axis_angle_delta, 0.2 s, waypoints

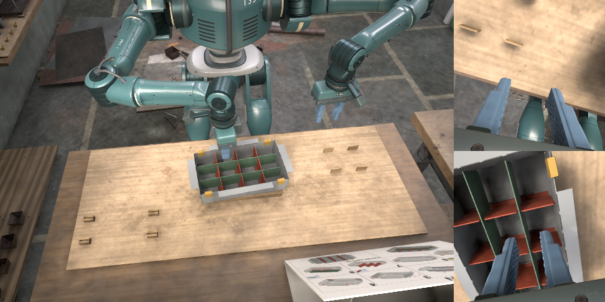R 443 -42 133, 1 0 -100, -99 -10 -1, 24. L 377 258 166, 0 0 -100, 10 -99 0, 40. Base. Camera 979 -67 833, -60 3 -80, 9 100 -2

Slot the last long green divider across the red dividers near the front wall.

right position: 0.0 -5.3 1.0; rotation: -0.65 0.76 0.06 0.3
left position: 0.0 0.0 0.0
base: 0.0 0.0 0.0
